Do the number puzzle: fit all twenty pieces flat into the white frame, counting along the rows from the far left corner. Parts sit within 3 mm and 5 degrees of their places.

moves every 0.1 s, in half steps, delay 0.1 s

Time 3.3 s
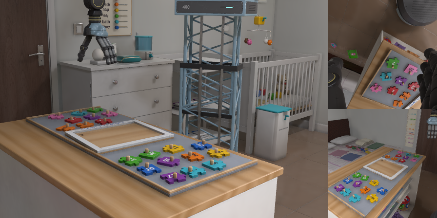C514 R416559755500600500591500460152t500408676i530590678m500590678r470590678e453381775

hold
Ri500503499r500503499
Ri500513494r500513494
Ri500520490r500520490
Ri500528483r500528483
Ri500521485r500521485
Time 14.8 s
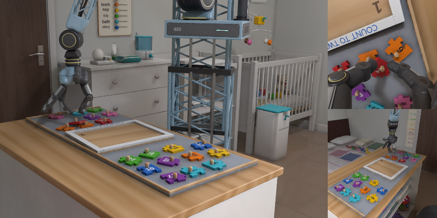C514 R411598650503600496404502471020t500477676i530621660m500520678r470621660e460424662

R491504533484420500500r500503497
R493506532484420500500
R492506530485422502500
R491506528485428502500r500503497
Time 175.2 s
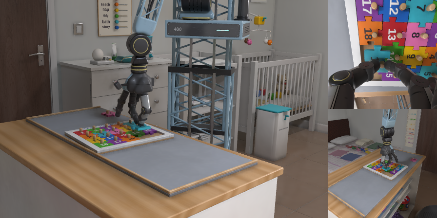C514 R478600618500600501442499582007t500484676i530607670m500514678r470609669e512420635

R506522490497498499500
R500512500
hold
hold
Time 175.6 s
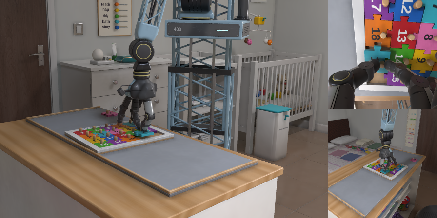C514 R479604616500600500441500581007t500484676i530607670m500514678r470607670e512424633

hold
R499506498
R498512497
R498512497501502502500
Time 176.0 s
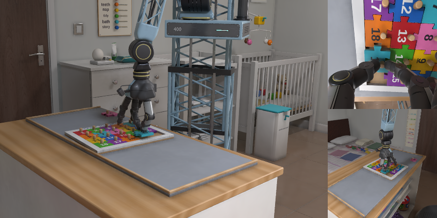C514 R479604616500600500441500581007t500484676i530607670m500514678r470607670e511425633

R499510498
R501510502500500500500
R499510503
Ri500499501m500492497
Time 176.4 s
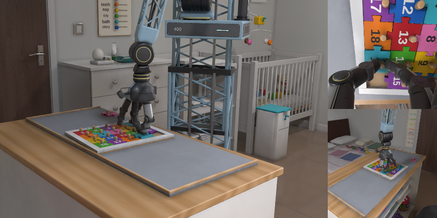C514 R479606615500600500441500581007t500484676i530607670m500514679r470607670e511427632

R502506499t500504498i500497502m500491496r500497502
R503506501i500494503m500490496r500494503
Rt500504498i500493504m500488495r500493504
Rt500505499i500493504m500487495r500493504
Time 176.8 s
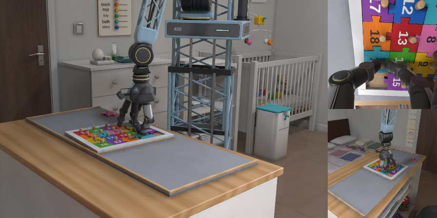C514 R479607615500600500441500581006t500485675i530603672m500514678r470603672e510427632

Ri500494503r500494503
Rm500487495
R500496500t500505498i500497501r500497501
R500488500
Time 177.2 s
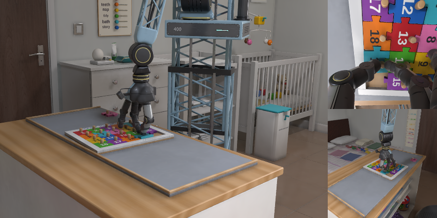C514 R479607615500600500441500581005t500485675i530596676m500514678r470596675e509427632

R500484500t500505498m500489496r500499501
R501484502t500503499i500501500m500494497r500501500
Rt500502499i500506497m500495498r500505498
Ri500508496r500508496
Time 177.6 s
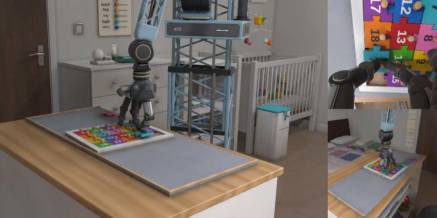C514 R479604615500600500441500581006t500484676i530596676m500513678r470596676e511425633

Ri500508496r500508496
Ri500506497r500506496
hold
R500504500i500503498r500503498
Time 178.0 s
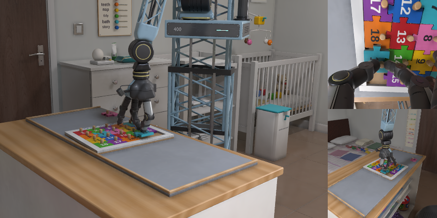C514 R479604615500600500441500581006t500483676i530605672m500513678r470604671e512425633

R502508499
R502510499
R500510500
R498512501
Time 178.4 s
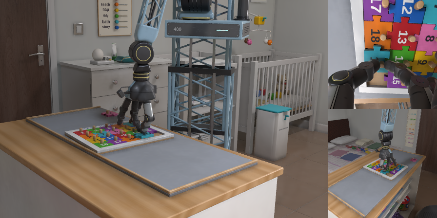C514 R479606615500600500441500581006t500483676i530607670m500513678r470607670e511426632

R498510501
R500508500
R501506502m500494497
Rt500503499i500498501m500492497r500498501
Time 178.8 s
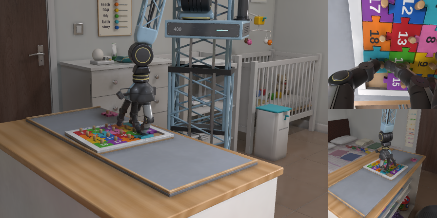C514 R479607615500600500441500581006t500484675i530607670m500514678r470607670e510427632

Rt500504499i500495503m500491496r500496503
Ri500493504m500490496r500493504
Rt500505499i500492504m500489496r500492504
Rt500506498i500493503m500488495
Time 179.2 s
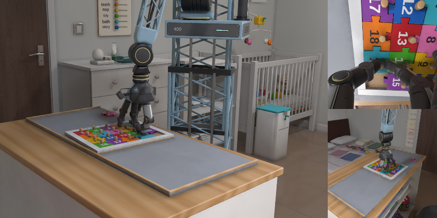C514 R479607615500600500441500581005t500484675i530602673m500513678r470602673e509427632

R500496500i500495502r500495502
R500488500r500497502
R500484500t500505499i500498501m500490496
R500484500t500502500i500501500m500493498
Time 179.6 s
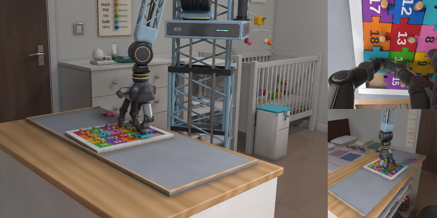C514 R479606615500600500441500581005t500484675i530596675m500513678r470596676e510426632

Ri500505498m500495498r500504498
Rt500502499i500507497m500499500r500507496
R500500500t500503499m500498499
Rt500500501i500525483m500503502r500526482
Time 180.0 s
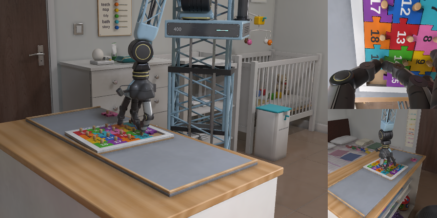C514 R479604615500600500441500581000t500486675i530601673m500508676r470600674e512425633

Rt500502501m500500502
Rt500503501m500499502
R503500501t500504501m500497501r500506495
R507502501t500502499i500501499m500497499r500501499
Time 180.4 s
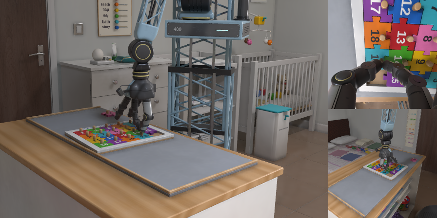C514 R479604615500600500441500581000t500488676i530624658m500509678r470624657e512425632

R510502501500498500500t500505498i500498502m500493497r500496504
R507504501i500495504r500494505
R502506499i500494505m500494498r500493506
R500510500i500495504r500493506
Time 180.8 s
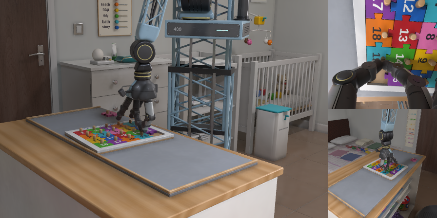C514 R480604615500600500441500580000t500489676i530621660m500508678r470620661e512425632

R500514500i500494504r500493505
R499518498t500503499i500495504m500495499r500496503
R499520498i500495504m500496499r500499500
R498522497i500496503m500497500r500498501
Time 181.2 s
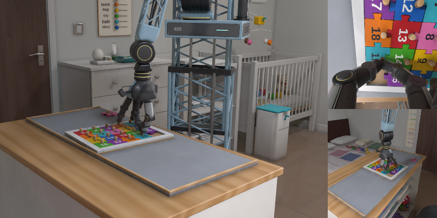C514 R480605616500600500441500581000t500488676i530615665m500507677r470613666e512425632

R498522497t500503498i500498501
hold
Rt500502499i500499500m500498501
Rt500502499m500499501r500499501
hold
R500516496t500502499
R500502496m500500501
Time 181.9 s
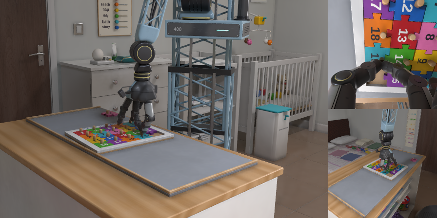C514 R480605616500600501441499581000t500488675i530610668m500507675r470611668e512426632

R498488497t500501499i500501500
R497480502500498500500t500496500i500505497m500505501r500505497
R492472514500492500500t500489500i500511492m500512501r500511492
R483468535500482500500t500486501i500512490m500516502r500512491
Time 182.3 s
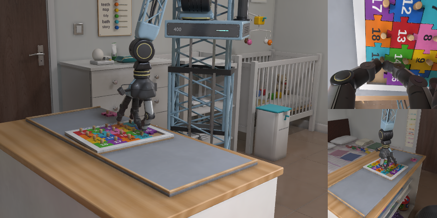C514 R479602616500600501440499580001t500486675i530613666m500510677r470614666e513424633

R472470557500470500500m500512501r500507494
R462478572499462498500t500494500i500505496r500505496
R460488580499456498500t500498500m500501500r500504496
R459494582500456500500t500501500r500503497
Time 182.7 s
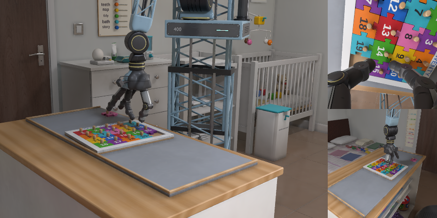C514 R473597628500600500423500564026t500474676i530625657m500524678r470623659e502416641

R461498582500456500500t500501500m500499500
R461500582502456499500
R458500585502456499500m500499500
R456500589500452500500t500501500
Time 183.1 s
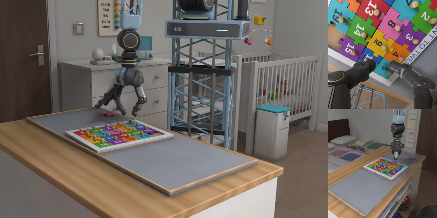C514 R465596645500600500406500535025t500475676i530625657m500523678r470625657e481413654

R454500594500450500500m500499500
R448500600500448500500
R447500605500444500500t500501500
R444500614500440500500
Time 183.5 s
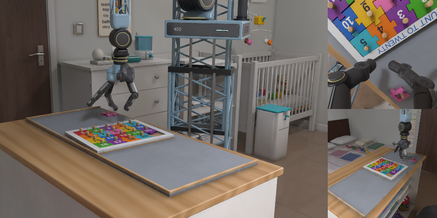C514 R455596665500600500400500498023t500476676i530625657m500522678r470625657e463412669

R441500620500436500500
R443504619502436499500
R446508613502440499500
R455516592500450500500
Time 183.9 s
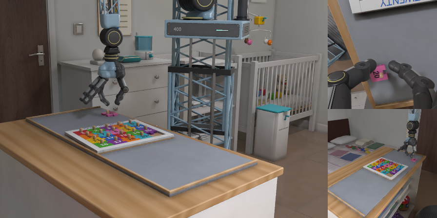C514 R443597690500600500412500453023t500476676i530625657m500522678r470625657e448411690

R465522568500464500500
R480524541501480502500
R491522517501492502500
R499514503
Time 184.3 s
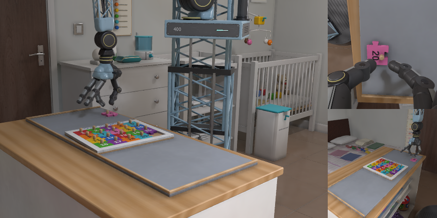C514 R436601702500600499425500433023t500476676i530625657m500522678r470625657e439415703

hold
hold
hold
R500512500
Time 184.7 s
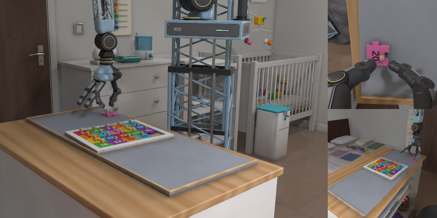C514 R436603702500600500425500433023t500476676i530625657m500522678r470625657e438417702

R500524500
R500528500
R502526499t500501500m500498500
R502520499t500504500m500495500
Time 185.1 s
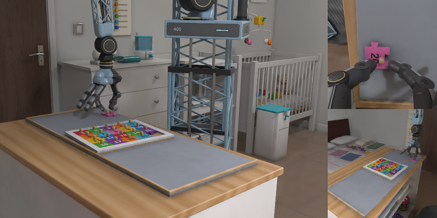C514 R436607702500600500425500433022t500476676i530625657m500522678r470625657e436421701

R500512500m500495500
Rt500504500m500495500
R500502500t500504500m500494500
Rt500504500m500494500
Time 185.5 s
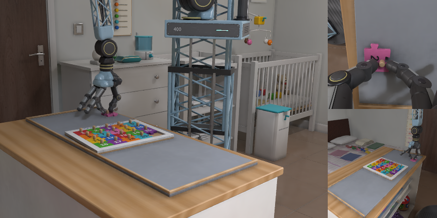C514 R436609702500600500425500433013t500480676i530625657m500517678r470625657e435424700

Rt500504501m500494500
Rt500500501m500498499
Rt500503498i500499501m500494497r500498502
R500498500t500505497i500495504m500490495r500493506
R502484499t500507497i500491508m500488495r500493506
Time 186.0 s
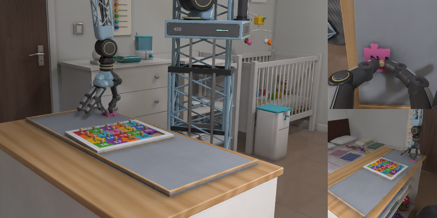C514 R436609702500600500425500433008t500482676i530625657m500514678r470624657e435424700

R503466496500502500500r500492506
R514448483500510500500i500492506r500492506
R526442465500522500500i500492506r500492506
R544454436502538499500i500492506r500492505
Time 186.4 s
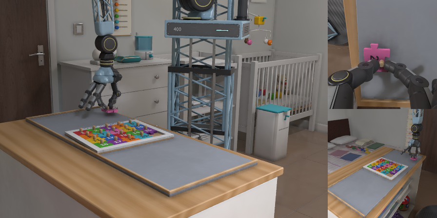C514 R437603701500600500423500436006t500483675i530615665m500512678r470615665e439418700

R561474413502552499500i500492505r500492505
R572490395500562500500t500507497i500496502r500492505
R577496388500566500500r500492505
R577500388499568498500i500496502r500492504
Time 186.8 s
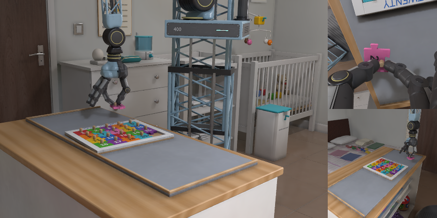C514 R449596684500600500406500466006t500483675i530606671m500512678r470605671e451411686

R575500389499566498500i500494503r500495502
R572500395499562498500
R569498402500558500500i500495503r500496501
R566500408500554500500i500495502
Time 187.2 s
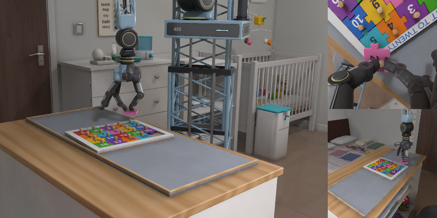C514 R465596661500600500401500514006t500483675i530601673m500512678r470598675e466411667

R560500414498550501500
R554500420498548501500
R555502421499548498500i500498501
R557506418500550500500e601512439
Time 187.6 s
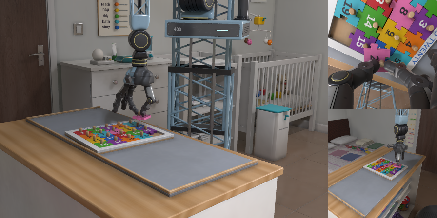C514 R477596643500600500414500551006t500483675i530596676m500512678r470594676e485412652

R555512421500548500500e594520443
R546522435500540500500e574526452
R534530454500528500500e546532463
R516528475498514501500e512528480
